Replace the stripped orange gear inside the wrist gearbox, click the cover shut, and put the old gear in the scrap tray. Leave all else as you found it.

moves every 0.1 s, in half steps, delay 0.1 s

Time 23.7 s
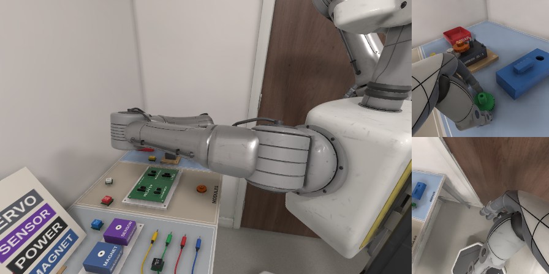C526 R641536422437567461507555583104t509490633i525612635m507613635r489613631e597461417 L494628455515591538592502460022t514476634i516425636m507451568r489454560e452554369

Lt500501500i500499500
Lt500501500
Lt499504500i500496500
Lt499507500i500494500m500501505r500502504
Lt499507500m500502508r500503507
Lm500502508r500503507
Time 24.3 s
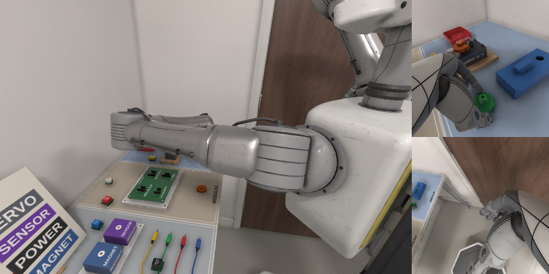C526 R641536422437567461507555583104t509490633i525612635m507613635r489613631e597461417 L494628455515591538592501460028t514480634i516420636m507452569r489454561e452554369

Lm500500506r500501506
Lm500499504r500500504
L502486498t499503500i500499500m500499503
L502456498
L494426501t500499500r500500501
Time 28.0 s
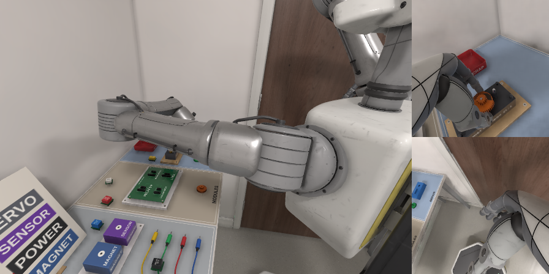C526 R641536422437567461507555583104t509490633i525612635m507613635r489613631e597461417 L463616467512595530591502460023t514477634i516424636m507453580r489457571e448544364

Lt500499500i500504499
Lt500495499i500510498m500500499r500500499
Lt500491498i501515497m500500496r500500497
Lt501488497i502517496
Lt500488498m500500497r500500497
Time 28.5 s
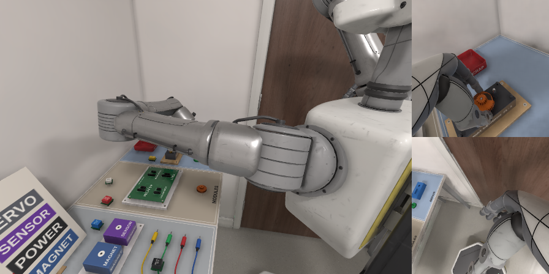C526 R641536422437567461507555583104t509490633i525612635m507613635r489613631e597461417 L463616467512595530591502460020t514475634i516425635m507453578r489457570e448544364

Lt500488498i502515497m500500497r500500497
Lt500489498m500500497r500500497
Lt500489498m500500497r500499497
L502496498t500489497m500500497r500499497
L502486498t500489497m500500497r500499497
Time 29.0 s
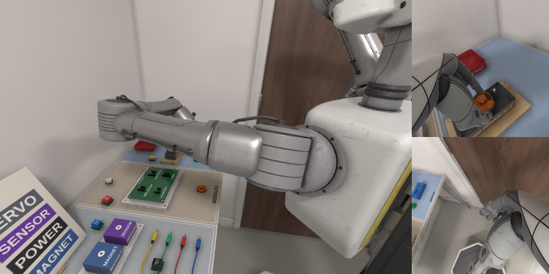C526 R641536422437567461507555583104t509490633i525612635m507613635r489613631e597461417 L463616467512595530591502460020t514475634i516425636m507452573r489456565e448544364

L504476497t500489497m500500497r500499497
L504470497t500488498m500499497
L504468497t500489498r500499498
L511462490t500489498r500498499
L523458479t500487497
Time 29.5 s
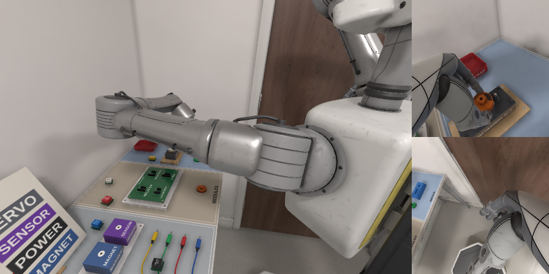C526 R641536422437567461507555583104t509490633i525612635m507613635r489613631e597461417 L464611467512595530591502460021t514476634i516426636m507452568r489455561e448541363

L547470457t500487497
L568488438t500487497
L580500431t500487497
L584508430t499487497
L582518431t499487497
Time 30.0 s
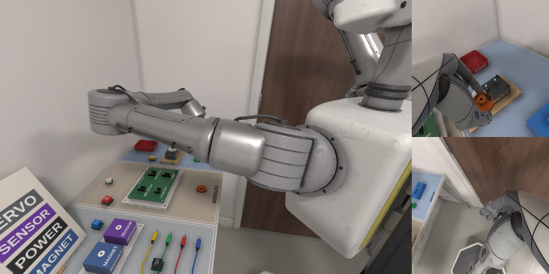C526 R641536422437567461507555583104t509490633i525612635m507613635r489613631e597461417 L477606455511594531591502460021t514476634i516427636m507451568r489453560e446537360

L578528431t499487498
L570544438t499487498
L560562448t499487497
L538574469t499487497
L516576486t499486497
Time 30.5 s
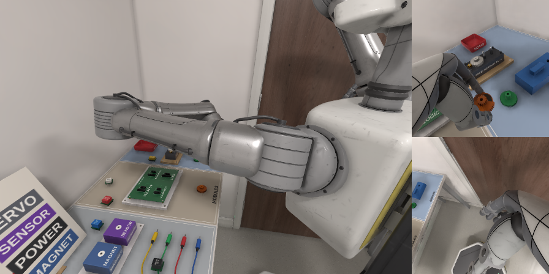C526 R641536422437567461507555583104t509490633i525612635m507613635r489613631e596461417 L495615439512594531591502460021t514476634i516427636m507451568r489453560e447543363

L503558496t499487497
L499538496t499487497
L502518498t499487497
Lt499487497
Lt499487497
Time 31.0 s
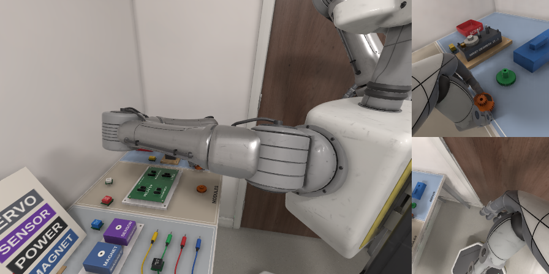C526 R641536422437567461507555583104t509490633i525612635m507613635r489613631e596461417 L497628437512595530591502460021t514476634i516427636m507451568r489453560e449552365

Lt499487497
Lt499490498i501510497
Lt500497499i501503499
Lt500501500i500499500
hold
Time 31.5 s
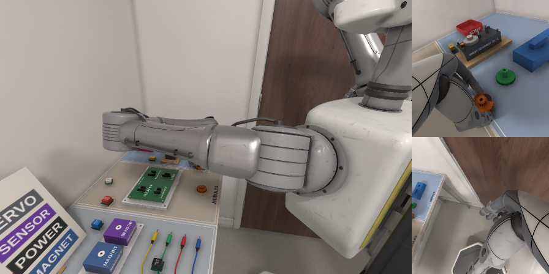C526 R641536422437567461507555583104t509490633i525612635m507613635r489613631e597461417 L497629438512595530591502460022t514477634i516426635m507451568r489453560e449552365

Li500499500
Lt500501500i500499500
Lt499503500i500497500
Lt499506500i500493500m500501503r500501503
Lt499504500m500502507r500503507
Lt500501500m500502508r500503507
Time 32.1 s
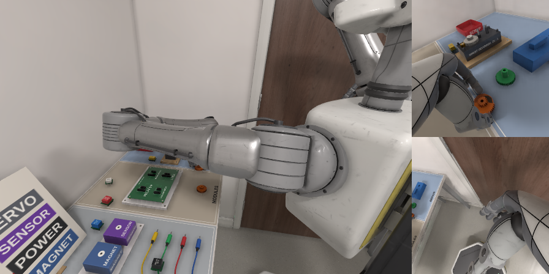C526 R641536422437567461507555583104t509490633i525612635m507613635r489613631e597461417 L497628438512595530591502460028t513481634i516422636m507452569r489453561e449552365

L500494498t500499500m499500507r500502506
L500470498t500498500m499499505r500501504
L502444500r500500503
L502434500m500500502
L502444498
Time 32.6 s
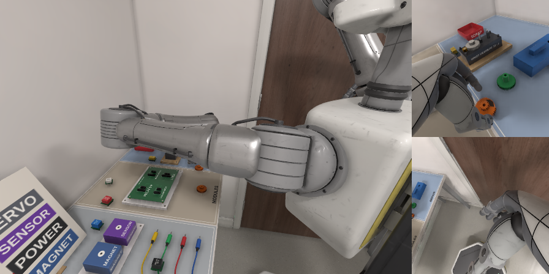C526 R641536422437567461507555583104t509490633i525612635m507613635r489613631e597461417 L497623438512594531591502460030t513481634i516417636m506453579r489457570e448548364

L502464498
hold
L500498500
hold
hold
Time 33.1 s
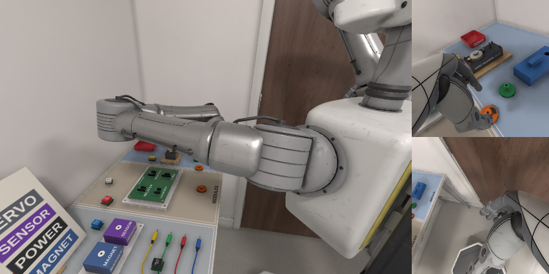C526 R641536422436567461507555583104t509490633i525612635m507613635r489613631e596461417 L497615438512595530591502460030t513481634i516417636m507453580r489456571e448544363

hold
Li500499500
Lt499506501i500492501
Lt497517502i500481501
Lt496524500i500475499
Lt497522498i501480497
hold
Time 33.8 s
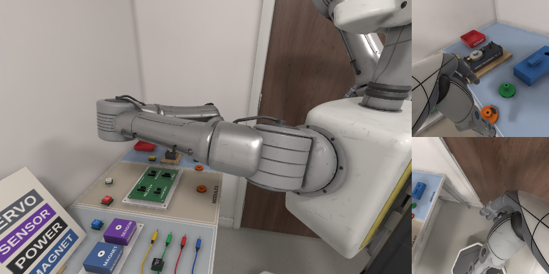C526 R641536422437567461507555583104t509490633i525612635m507613635r489613631e597461417 L497615438512595530591502460062t510502635i516393636m507453580r489456571e448544363

Li500497499
hold
hold
L504494471494500503500t501495501i500503501
L508492442487500506500t501491501i500507501
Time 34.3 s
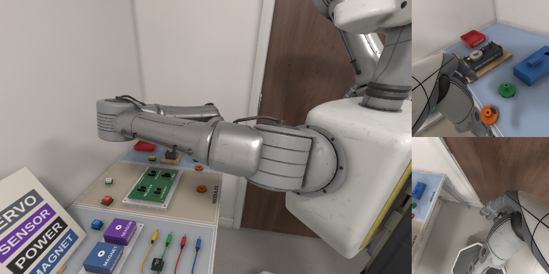C526 R641536422437567461507555583104t509490633i525612635m507613635r489613631e597461417 L497615437512595530591502460073t509510633i516389635m507453580r489456571e448544363

L511490418483500508500t502489501i500510501
L514492407479500509500t502489500i500510500
L513498403477500509500t502490499i500509499
L513506403477498509500t502491495i500509495e503492506
L514516405479498509500t502491492i500510492e508490515
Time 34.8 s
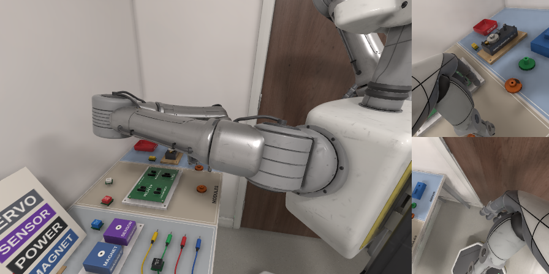C526 R641536422437567461507555583104t509490633i525612635m507613635r489613631e597461417 L499614414505599514591502460047t512493634i516405635m507453580r489456571e447540361

L513524414481500509500t502492491i500509490e518478530
L510536440483500508500t501496495i500504495e517486536
L506540469487500506500t501497497i500500499e516506532
L502530488t500497501i500503501m500500499r500500499e506512515
Lt500501501i500502498m500500501r500500501e501502504
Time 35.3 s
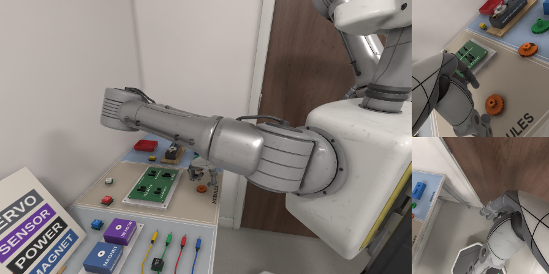C526 R641536422437567461507555583104t509490633i525612635m507613635r489613631e596461417 L501623399498600501591502460033t514483624i516415626m507453580r489456571e450538367

Lt500499499i500500499r500500501
Lt500498500i500502499m500500499r501500500
L502500500t500499498i500500499m500500499r501500500
L503514508t500499500i500502499r500500499
L506528513t500496500i501504499m500500498r499500498
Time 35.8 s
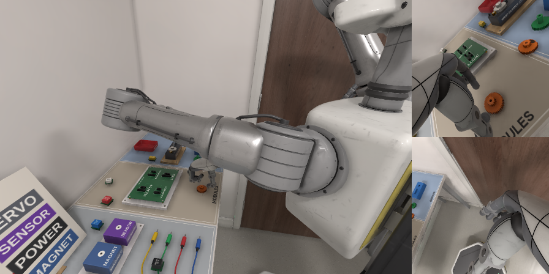C526 R641536422436567461507555583104t509490633i525612635m507613635r489613631e596461417 L501624399498600501592502460030t514481624i516418624m507453579r490456571e450539368

L505536509t500501501i500499500m500500501r499500500
L502534502t500501499r500500501
L500526498
L500518498
hold
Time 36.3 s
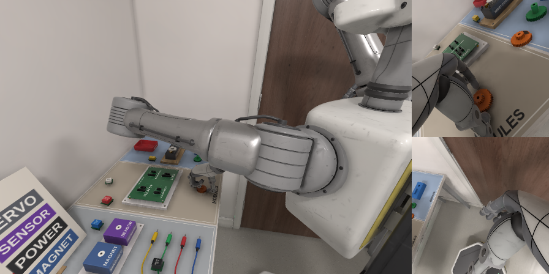C526 R641536422437567461507555583104t509490633i525612635m507613635r489613631e596461417 L501632400498600501592502460030t514481623i516417624m507453580r489456571e452545371

L502506498
Lt500497500i500504500
Lt501495500i501505500
hold
Li501505500
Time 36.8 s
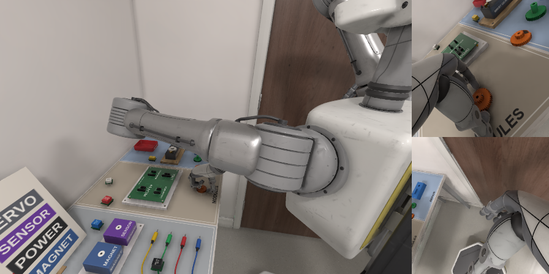C526 R641536422436567461507555583104t509490633i525612635m507613635r489613631e596461418 L501632400498600501591502460027t515479622i517419623m507453580r489456571e452546371

Lt500497500i500505500
Lt500497500i500505500
Lt500496500i500505500
Lt501496501
Lt500501500i500500501
Lt500498500i500502499m500500499r500500499
Lt500496500i501505499m500500496r500500497
Lt500496500
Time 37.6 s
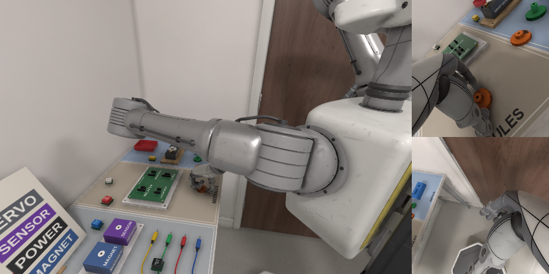C526 R641536422436567461507555583104t509490633i525612635m507613635r489613631e596461417 L501632401498600501591502460021t515476621i517423623m507453580r489456571e452546371

Lt500496500m500500497r500500497
Lt500496500m500500497r500500497
hold
Lt500496500m500500497r500500497
Lt500496500m500500497r500499497
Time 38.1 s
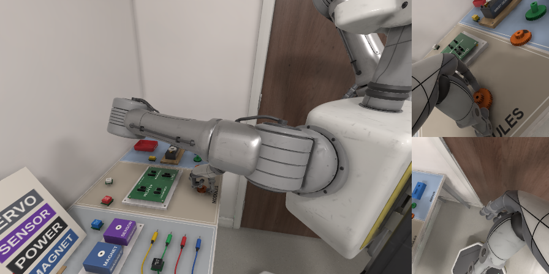C526 R641536422436567461507555583104t509490633i525612635m507613635r489613631e596461417 L502632400498600501592502460020t516475621i517424623m507453574r489456566e452546371

L500500500
L500492500t500496500m500499497r500499498
L500484498
L502478498
L502480498t500495499i500505499r500499499
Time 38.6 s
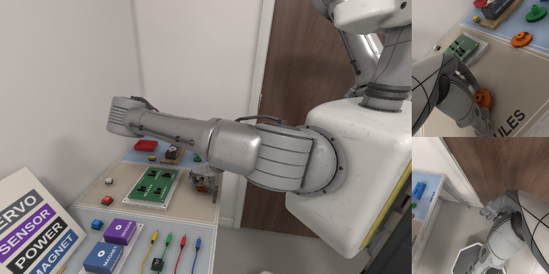C526 R641536423437567461507555583104t509490633i525612635m507613635r489613631e596461417 L501630401498600501592502460020t516475622i518425623m507452570r489455562e452545370

hold
hold
hold
L502466500
L500432500
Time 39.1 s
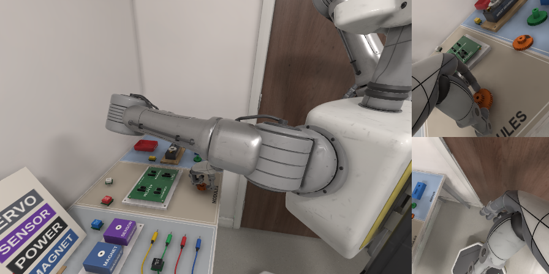C526 R641536422437567461507555583104t509490633i525612635m507613635r489613631e596461417 L501628400498600501592502460020t516475622i517425623m507452570r489454562e451543370

L495414511504500501500
L485418526506500503500
L469440553513500506500
L456468577519500510500
L449484589524500511500
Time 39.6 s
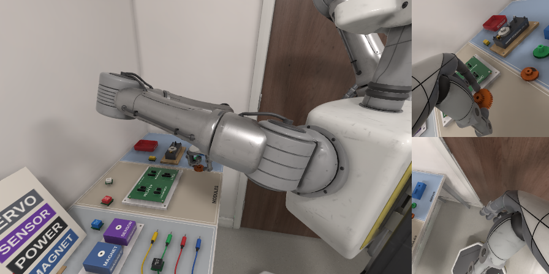C526 R641536422436567461507555583104t509490633i525612635m507613635r489613631e596461417 L497610409495600508591508460020t516475622i517425623m507452570r489454562e450529366

L447488590524500511500
L447490590524500511500
L447492590523500509500
L446496592508500503500
L444498596492500497500
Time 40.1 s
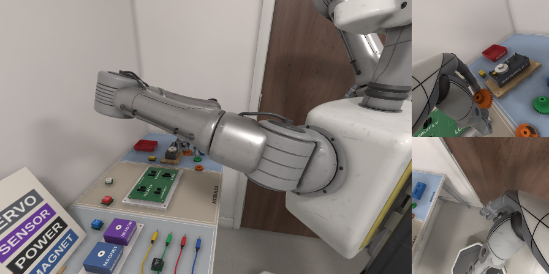C526 R641536422436567461507555583104t509490633i525612635m507613635r489613631e596461417 L483607434487596526590522463020t516475622i517425623m507452570r489454562e450528365

L444498598485500492500
L444500598483500490500
L444502598483500492500
L448506594483502492500
L461520570485502492500
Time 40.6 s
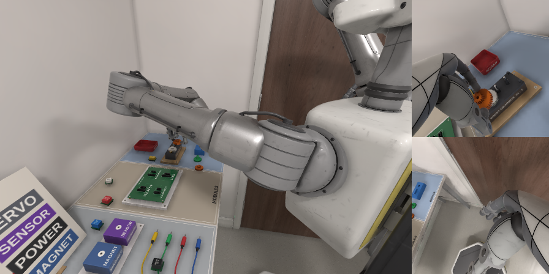C526 R641536422437567461507555583104t509490633i525612635m507613635r489613631e596461417 L468608459494599510591510461020t516475622i517425623m507452570r489454562e454529372

L476532544487500492500
L488526518491500495500
L497510504
hold
hold
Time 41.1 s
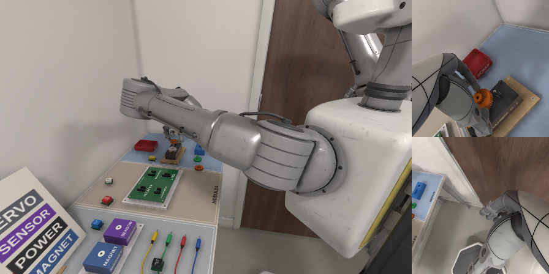C526 R641536422437567461507555583104t509490633i525612635m507613635r489613631e597461417 L464612467499600500592501460020t516475622i517425623m507452570r489454562e458534379

L500500498
L498502498
L498504498
L500504498
L502504498
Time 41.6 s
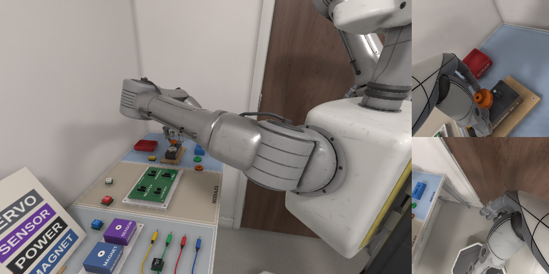C526 R641536422437567461507555583104t509490633i525612635m507613635r489613631e597461417 L463613467498600501592502460020t516475622i517425623m507452570r489454562e458534379

L502506498
L502506498
L502506498
hold
hold
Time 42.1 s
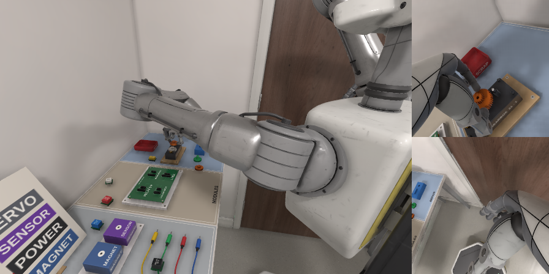C526 R641536422437567461507555583104t509490633i525612635m507613635r489613631e597461417 L463615467498600501592502460020t516475622i517425623m507452570r489454562e458535379

hold
L500504498
L500510498
L502514498
L502512498
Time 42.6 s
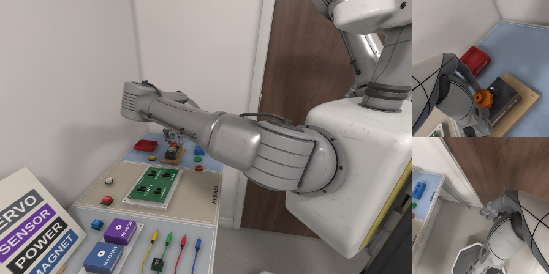C526 R641536422436567461507555583104t509490633i525612635m507613635r489613631e597461417 L463617467498600501592502460020t516475622i517425623m507452570r489454562e458536379

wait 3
Lt500497500i500502500
Lt500501500i500501500
Li500499500
Lt500501500
Lt500501500i500499500
Lt500501500i500499500
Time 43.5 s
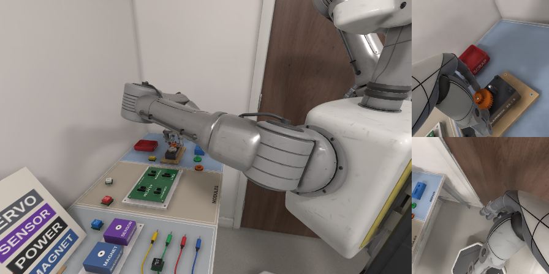C526 R641536422437567461507555583104t509490633i525612635m507613635r489613631e597461417 L463618467498600501592502460023t515477622i517423624m507452570r489454562e458537380

Lt499505500i499495500m500500501
Lm500501505r500502504
Lt500503500m500501507r500501506
Lm500500506r500501506
L502480498t500501500i500498500m500500505r500501505
L502448498t500501501r500501504
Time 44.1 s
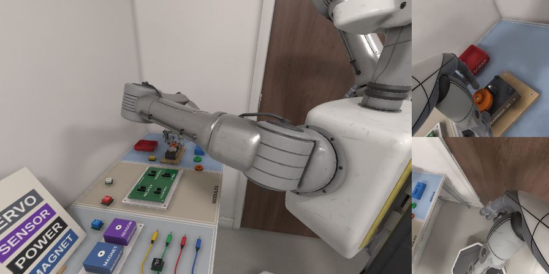C526 R641536422437567461507555583104t509490633i525612635m507613635r489613631e597461417 L463618467498600501592502460029t515481622i516418624m507453577r489456568e458537380

L525436491i500499500m500500502
L565454475m500500501
L596484465
L606506464
L602526464
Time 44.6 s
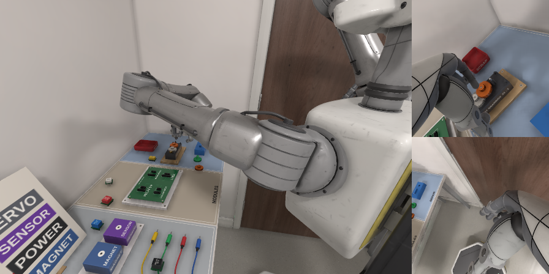C526 R641536422436567461507555583104t509490633i525612635m507613635r489613631e597461417 L477608462498600502592502460030t514482623i516417624m507453580r489456571e459530379

L594546465
L571560472
L540564485
L515550494
L504524497
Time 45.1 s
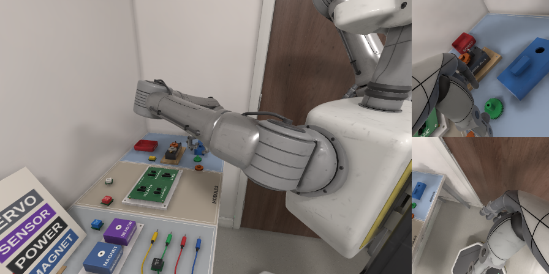C526 R641536423437567461507555583104t509490633i525612635m507613635r489613631e596461417 L495622456498600501592502460030t514482623i516417624m507453580r489456571e464536387

hold
hold
hold
hold
hold
L497500496
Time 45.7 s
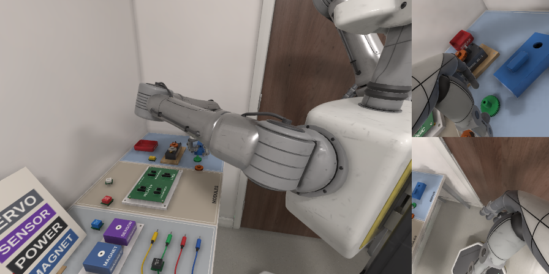C526 R641536422436567461507555583104t509490633i525612635m507613635r489613631e597461417 L495623456498600501592502460030t514482623i516417624m507453580r489456571e465538388

hold
hold
hold
L502516498
L501532496
L501536496
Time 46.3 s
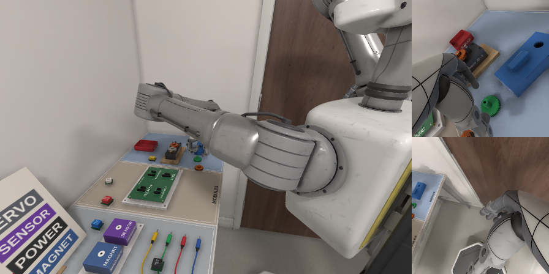C526 R641536422436567461507555583104t509490633i525612635m507613635r489613631e597461417 L495624456498600501592502460030t514482623i516417624m507453580r489456571e464539387

L500528498
L502522498
L502518498
hold
hold
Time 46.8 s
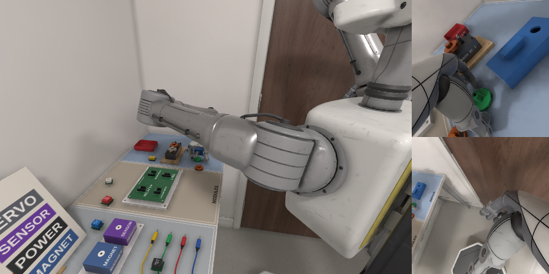C526 R641536422437567461507555583104t509490633i525612635m507613635r489613631e597461417 L495632456498600501592502460030t514482622i516417624m507453580r489456571e465544388

Lt500497500i500504500
Lt501495500i501505500
hold
Li501505500
Li500505500
Lt500497500i500505500
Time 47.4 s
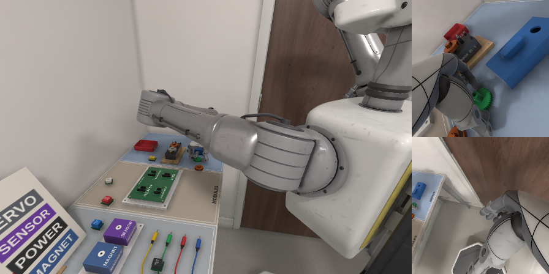C526 R641536422436567461507555583104t509490633i525612635m507613635r489613631e596461417 L495632456498600501592502460025t515478622i517421623m507453580r489456571e465544388

Lt501496500i501505500
Li501505500
Lt500499500i500502500
Lt500496500i500504499m500500497r500500497
hold
Lt500495500i501505499m500500496r500500497
